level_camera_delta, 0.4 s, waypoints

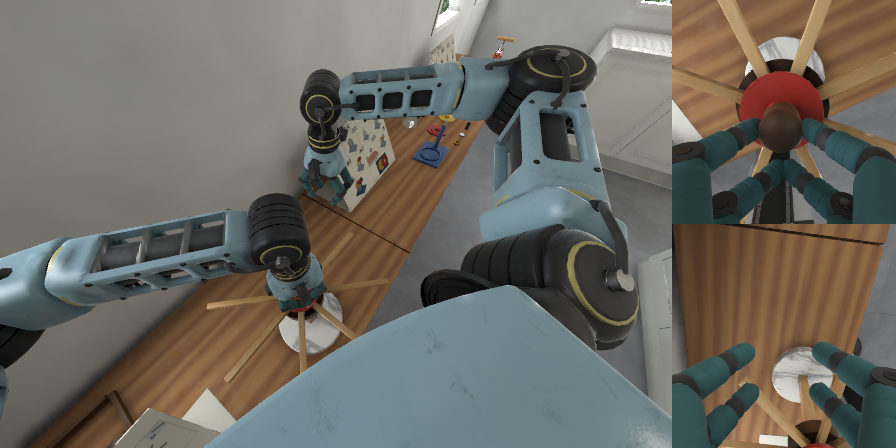R -23 400 380, 0 100 0, 88 0 -47, 42, tips 18 -29 131, 19 29 131, -19 29 131, -19 -29 131. L -67 438 145, 0 100 0, 89 0 46, 25, tips 19 18 130, 19 -23 130, -19 -4 130, -19 5 130. Base. Camera 741, 0 81 58, 100 0 0

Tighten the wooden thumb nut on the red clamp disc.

R500500500500498500501t500499500i500500500m500499500r500500500 L487500498500579500485t500471483i500546470m500538465r500461465 B500500500
